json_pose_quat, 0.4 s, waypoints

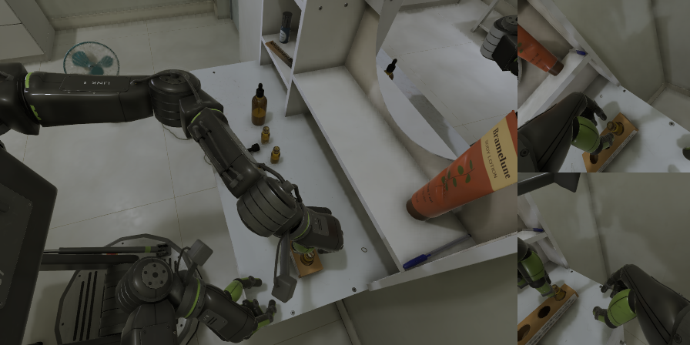R 468 -119 56, 65 29 -70, 41 -91 0, 17, tips 15 24 124, 15 69 125, 6 43 74, -10 40 66, -22 39 60. L 578 -59 78, 0 1 -100, -99 15 0, 14, tips 15 -26 124, 15 -68 125, 6 -43 73, -10 -40 65, -22 -39 59. Base. Camera 428 -161 594, 13 50 -86, 98 -19 4
{"right": {"position": [0.468, -0.119, 0.056], "rotation": [0.080, -0.902, -0.195, -0.377], "gripper": 0.017, "thumb": [0.015, 0.024, 0.124], "index": [0.015, 0.069, 0.125], "middle": [0.006, 0.043, 0.074], "ring": [-0.010, 0.040, 0.066], "little": [-0.022, 0.039, 0.060]}, "left": {"position": [0.578, -0.059, 0.078], "rotation": [0.001, -0.652, 0.758, 0.004], "gripper": 0.014, "thumb": [0.015, -0.026, 0.124], "index": [0.015, -0.068, 0.125], "middle": [0.006, -0.043, 0.073], "ring": [-0.010, -0.040, 0.065], "little": [-0.022, -0.039, 0.059]}, "base": [0.000, 0.000, 0.000]}

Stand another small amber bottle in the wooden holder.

{"right": {"rotation": [0.079, -0.902, -0.195, -0.377], "little": [-0.021, 0.039, 0.060]}, "left": {"position": [0.574, 0.083, 0.096], "index": [0.016, -0.068, 0.126], "middle": [0.006, -0.043, 0.074], "ring": [-0.010, -0.040, 0.066], "little": [-0.021, -0.039, 0.059]}}
